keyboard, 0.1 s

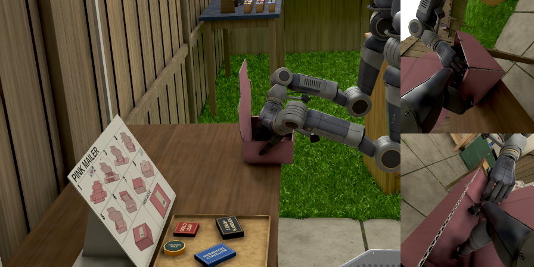R 179 801 1965, -31 95 2, -14 -2 -99, 96, tips 15 -13 123, 21 106 123, 4 107 125, -13 107 122, -28 104 102. L 151 768 1831, -56 81 18, -17 10 -98, 25, tips 14 -30 123, 21 -71 125, 4 -69 124, -12 -69 122, -27 -71 109. Base. Camera 1595, -2 36 93, 100 7 0

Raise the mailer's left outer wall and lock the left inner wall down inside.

R> x6 L> f2 s2 k1 j1 x23
